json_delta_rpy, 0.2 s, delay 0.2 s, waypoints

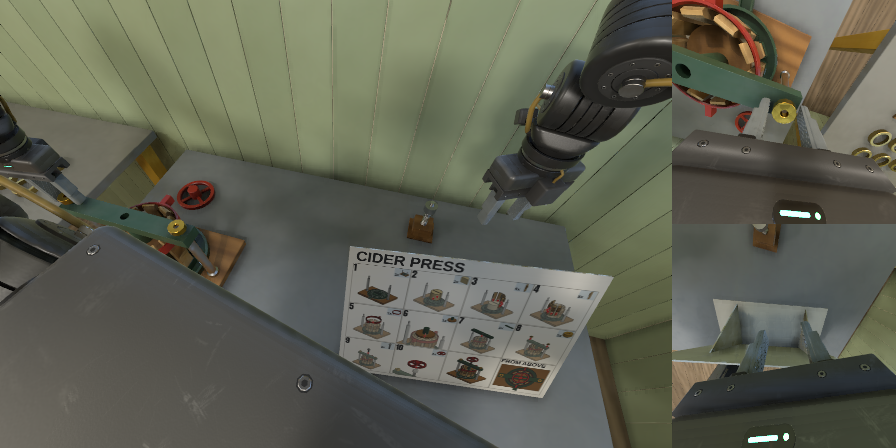R 504 -77 291, 0 0 -100, 62 -78 0, 46. L 188 705 233, 0 -1 -100, -33 95 -1, 39. Base. Camera 114 34 682, 50 27 -82, 47 -88 0

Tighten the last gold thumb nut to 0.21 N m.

{"right": {"position": {"x": 0.1, "y": -0.1, "z": 0.1}, "rotation": {"roll": 0.1, "pitch": 0.0, "yaw": 0.4}}, "left": {"position": {"x": -0.2, "y": -0.2, "z": -0.2}, "rotation": {"roll": 0.4, "pitch": 0.1, "yaw": 52.5}}, "base": {"forward": 0.0, "left": 0.0, "turn_left": -0.1}}
